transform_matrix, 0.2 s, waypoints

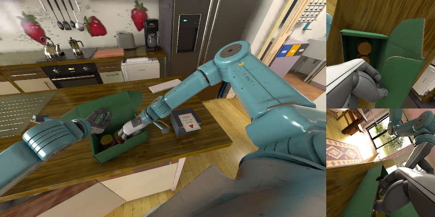R 429 -64 72, 34 21 -92, 4 97 23, 22, tips 15 28 125, 21 65 126, 4 66 125. L 509 -11 199, 77 -64 3, -3 0 100, 2, tips 13 -36 124, 21 -51 124, 4 -55 126. Base. Head -32 43. Camera 96 -43 520, 63 -39 -68, -52 -85 0
right matrix: -0.940 0.036 0.340 0.429 0.111 0.972 0.205 -0.064 -0.324 0.231 -0.918 0.072; gripper: 0.022; thumb: 0.015 0.028 0.125; index: 0.021 0.065 0.126; middle: 0.004 0.066 0.125
left matrix: 0.640 -0.033 0.768 0.509 0.768 0.001 -0.640 -0.011 0.020 0.999 0.027 0.199; gripper: 0.002; thumb: 0.013 -0.036 0.124; index: 0.021 -0.051 0.124; middle: 0.004 -0.055 0.126
base: 0.000 0.000 0.000
head: -0.552 0.744

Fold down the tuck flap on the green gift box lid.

right matrix: -0.940 0.036 0.340 0.430 0.111 0.972 0.206 -0.064 -0.323 0.231 -0.918 0.072; index: 0.022 0.065 0.126; middle: 0.004 0.065 0.125
left matrix: 0.637 0.107 0.764 0.501 0.768 -0.003 -0.640 -0.012 -0.066 0.994 -0.084 0.209; gripper: 0.004; thumb: 0.014 -0.036 0.124; index: 0.021 -0.053 0.124; middle: 0.004 -0.056 0.125
